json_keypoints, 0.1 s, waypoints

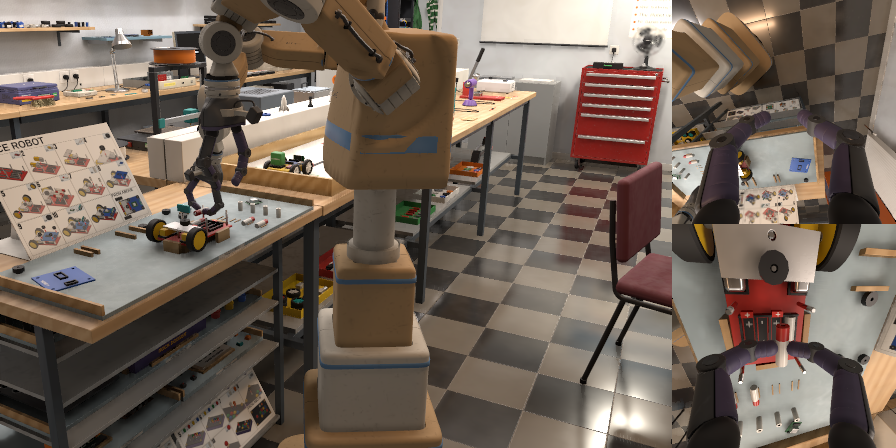R 439 -212 76, 22 -10 -97, 82 -52 24, 8, tips 0 -14 130, 0 10 130. L 308 310 301, 0 -1 -100, 63 78 -1, 31, tips 0 24 146, 0 -23 147. Base. Camera 181 1412 588, -6 -95 -32, -100 6 2
{"right": {"points": [412.8, -200.3, 192.6, 427.6, -205.1, 72.8, 450.8, -219.8, 79.6], "thumb": [0.0, -14.5, 129.8], "index": [0.0, 10.4, 130.5]}, "left": {"points": [308.4, 310.3, 420.7, 324.2, 329.2, 300.6, 292.6, 289.8, 300.8], "thumb": [0.0, 23.9, 145.8], "index": [0.0, -23.3, 146.8]}, "base": [0.0, 0.0, 0.000]}

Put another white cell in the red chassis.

{"right": {"points": [405.0, -214.1, 175.2, 430.5, -209.8, 57.6, 446.6, -220.7, 62.4], "thumb": [0.0, -10.2, 127.2], "index": [0.0, 3.2, 126.7]}, "left": {"points": [308.2, 309.0, 421.0, 324.3, 328.0, 300.9, 292.4, 288.3, 301.1], "index": [0.0, -23.7, 147.0]}, "base": [0.0, 0.1, 0.001]}
